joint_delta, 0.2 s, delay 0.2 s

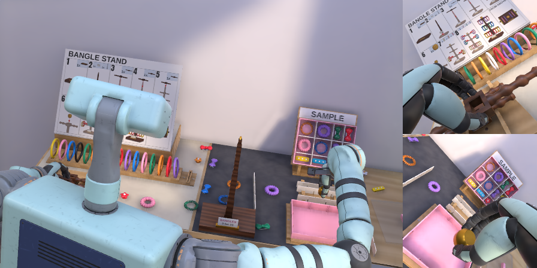R joints 65 66 -31 79 96 -81 28, 650 -352 936, 0 0 -100, 96 28 0, 21, tips 13 23 104, 18 56 105, 3 56 105. L joints -17 68 2 130 15 -45 96, 440 387 807, 45 -16 -88, -87 -31 -39, 27, tips 13 -20 104, 17 -58 106, 4 -59 105. Torso joints 173. Base. Camera -542 -430 1801, 79 31 -53, 41 -91 9

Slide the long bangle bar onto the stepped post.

R502503501503502498502485t502516495i500491498m501495498 L755474365537641237560485t502479494i499515496m500507498 T498 B500500500
